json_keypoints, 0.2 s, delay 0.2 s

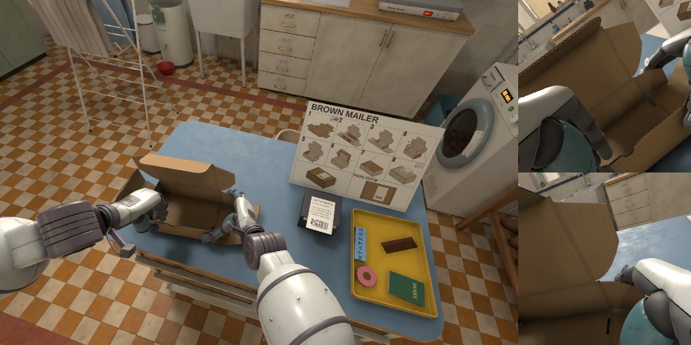R 760 -100 39, -2 76 -65, 100 -4 -8, 119, tips 23 -27 143, 29 144 144, 5 141 148. L 662 36 102, 8 0 -100, -100 3 -8, 9, tips 20 -43 153, 27 -73 154, 6 -73 154. Base. Camera 443 -297 730, 60 14 -79, 28 -96 5
{"right": {"points": [762.0, -191.1, 117.0, 690.5, -97.0, 44.5, 828.9, -102.8, 33.6], "thumb": [22.5, -26.8, 142.7], "index": [29.2, 143.9, 143.7], "middle": [5.4, 141.2, 148.2]}, "left": {"points": [652.4, 35.7, 221.4, 647.0, 36.0, 100.6, 676.1, 35.2, 102.8], "thumb": [19.9, -43.4, 152.7], "index": [26.7, -73.2, 154.0], "middle": [5.8, -72.8, 153.9]}, "base": [0.0, 0.0, 0.000]}

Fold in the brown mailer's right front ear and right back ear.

{"right": {"points": [761.4, -190.2, 117.0, 690.0, -96.0, 44.4, 828.5, -102.2, 33.5], "thumb": [21.5, -33.6, 139.7], "index": [30.2, 143.6, 143.6], "middle": [5.4, 140.9, 148.9]}, "left": {"points": [601.7, 153.5, 227.9, 594.9, 152.0, 104.9, 642.3, 124.1, 115.3], "thumb": [21.2, -29.6, 152.9], "index": [28.9, -85.8, 154.1], "middle": [5.8, -85.9, 154.1]}, "base": [-0.1, 0.1, 0.000]}
